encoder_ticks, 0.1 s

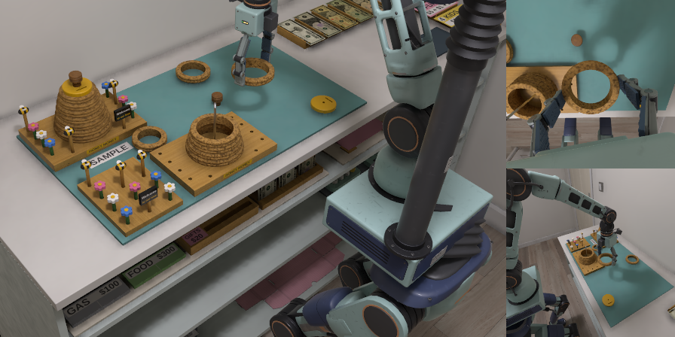R joints 2 24 -1 100 0 55 -17, 517 -24 152, 0 -1 -100, 25 -97 1, 106. Torso joints 313. Base. Camera -430 917 1021, 52 -53 -67, -68 -73 5
2073,2323,2042,3190,2047,2675,1853,106,313,0,0,2048

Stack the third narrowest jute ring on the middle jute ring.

2020,2285,2055,3214,2044,2693,1918,96,313,0,0,2048
